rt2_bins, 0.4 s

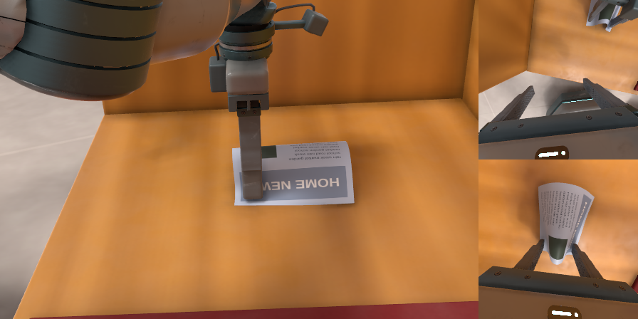R 681 -77 19, 0 0 -100, -35 -94 0, 72. L 510 107 166, 0 0 -100, 0 -100 0, 128. Camera 428 -754 439, 29 83 -48, 93 -36 -5

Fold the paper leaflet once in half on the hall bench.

0 127 128 133 128 128 128 151 128 128 128 128 128 128 0
